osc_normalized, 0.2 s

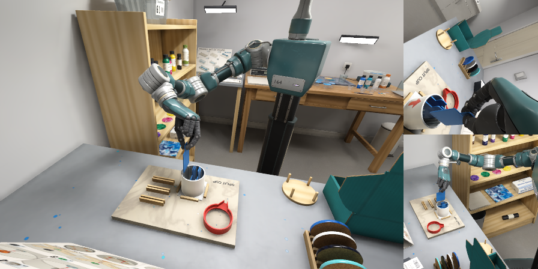R 638 -102 1052, 37 28 -88, -37 92 13, 0, tips 14 40 124, 23 51 125, 7 53 124, -10 43 56, -22 42 50. Base. Camera 989 209 1363, -70 -51 -50, -60 80 3

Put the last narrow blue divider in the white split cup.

[-0.014, 0.003, -0.025, 0.000, -0.001, 0.014, 1.00, 0.000, 0.000, 0.000, 0.000, 0.000, 0.000, 0.000, 0.000, 0.000, 0.000, 0.000, 0.000, 0.000, 0.000, 0.000, 0.000, 0.000, 0.000]
